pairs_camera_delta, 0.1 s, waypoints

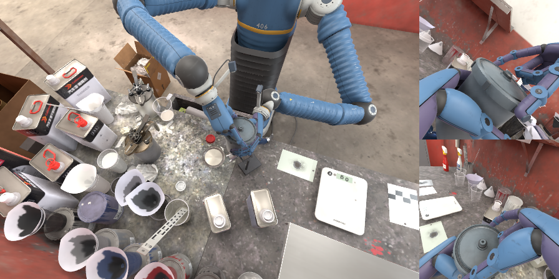R 94 -37 640, 52 28 81, 19 88 -43, 65, tips 14 -9 144, 19 105 142, 7 37 66, -9 36 58. L 70 -1 690, -92 37 -7, -36 -81 45, 101, tips 15 29 136, 23 -91 141, 5 -82 144, -10 -87 139. Camera 834, -7 -44 -89

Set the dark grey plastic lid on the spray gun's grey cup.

R: position x=+2 y=+0 z=+4 rotation rx=+1.4 ry=+4.0 rz=+9.3 grip=-15 thumb thumb_x=+4 thumb_y=+41 thumb_z=+3 index index_x=-2 index_y=-54 index_z=-5 middle middle_x=+0 middle_y=+0 middle_z=+0 ring ring_x=+0 ring_y=+0 ring_z=+0 | L: position x=+0 y=+1 z=-1 rotation rx=+0.2 ry=+0.3 rz=-0.5 grip=-15 thumb thumb_x=+0 thumb_y=-31 thumb_z=+9 index index_x=-1 index_y=+27 index_z=-1 middle middle_x=+0 middle_y=+26 middle_z=-8 ring ring_x=+1 ring_y=+11 ring_z=-1
